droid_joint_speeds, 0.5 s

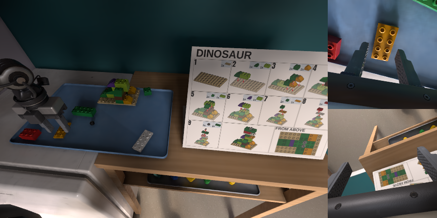R joints 12 125 5 134 -53 79 -142, 267 -302 233, 0 0 -100, 0 100 0, 110. L joints 99 94 -113 114 -96 77 36, 318 440 30, 0 0 -100, 26 -96 0, 45. Torso joints 409. Base. Head 15 46. Camera 118 21 433, 67 18 -72, 26 -97 0

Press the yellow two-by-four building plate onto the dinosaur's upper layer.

[0.00, 0.00, 0.00, 0.00, 0.00, 0.00, 0.00, 0.00, -0.05, -0.02, -0.03, -0.02, -0.02, -0.08, 0.01, 0.59, 0.000, 0.000, 0.000, 0.000, 0.00, 0.00]
